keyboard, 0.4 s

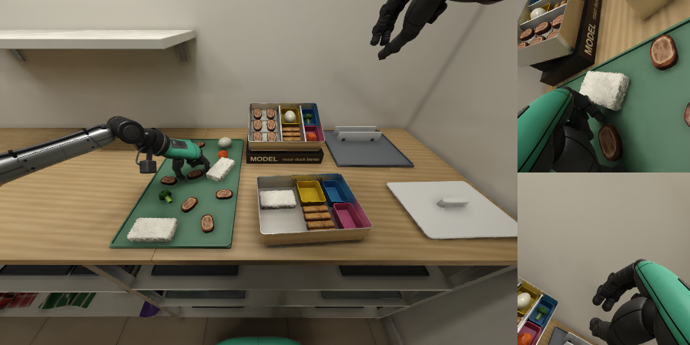R 218 39 375, 0 82 57, 0 -57 82, 14, tips 15 32 124, 24 62 126, 7 62 125, -10 40 66, -21 40 59. L -206 378 414, -9 98 18, -87 1 -49, 41, tips 15 -8 124, 15 -85 126, 6 -43 74, -10 -40 66, -21 -40 59. Base. Head 0 34. Camera 401, 0 67 74, 100 0 0

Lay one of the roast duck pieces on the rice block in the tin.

L> x8 thumb 0 -6 0 index 0 6 0
